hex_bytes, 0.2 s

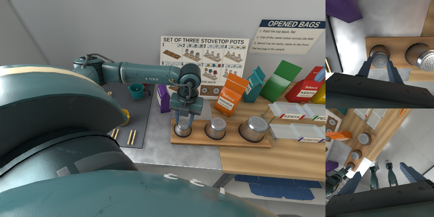R 355 161 199, 0 100 0, 71 0 -71, 110. L 84 454 359, 2 100 0, 96 -2 -28, 43. Base. Head 45 47. Camera 537, 0 73 68, 100 0 0

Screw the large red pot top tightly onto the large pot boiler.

8008008008008008000008057BA74C8007FF80D9CF800800800800800
